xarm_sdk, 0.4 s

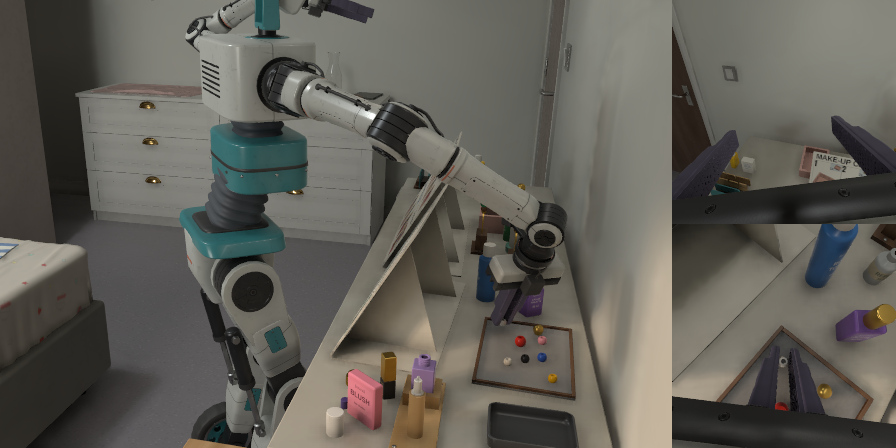R 359 -573 32, 7 45 -89, 99 -15 0, 13. L 444 255 570, 89 -35 -29, -32 -94 14, 128. Base. Camera -429 -1552 640, 38 87 -33, 92 -40 1
right.set_servo_cartesian([358.6, -573.1, 32.4, 180.0, -26.9, 81.4])
right.set_gripper_position(89)
left.set_servo_cartesian([444.5, 254.6, 570.2, 153.6, -71.0, 6.1])
left.set_gripper_position(850)
base.move(0.0, 0.0, 0.0)

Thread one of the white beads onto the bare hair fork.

right.set_servo_cartesian([379.5, -535.8, 101.6, 180.1, -26.9, 82.1])
right.set_gripper_position(2)
left.set_servo_cartesian([444.1, 254.9, 570.3, 153.5, -71.1, 6.1])
base.move(-0.2, -0.1, 0.0)
